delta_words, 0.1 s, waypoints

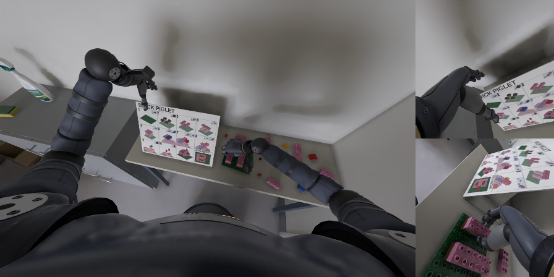R 126 701 329, 6 99 16, -93 -1 36, 25, tips 15 26 124, 25 66 125, 5 67 124, -10 43 56, -22 41 51. L -237 396 441, 0 100 0, -9 0 -100, 96, tips 15 12 123, 21 -106 124, 4 -106 125, -13 -107 122, -28 -104 102. Base. Camera 1507, 0 85 52, 100 0 0

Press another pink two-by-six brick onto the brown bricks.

R down 4 tipnear 1 tipright 1 close 14t501512496i499494499m500495499r500500501l500500500 L right 1 away 1 tipaway 0 B500500500
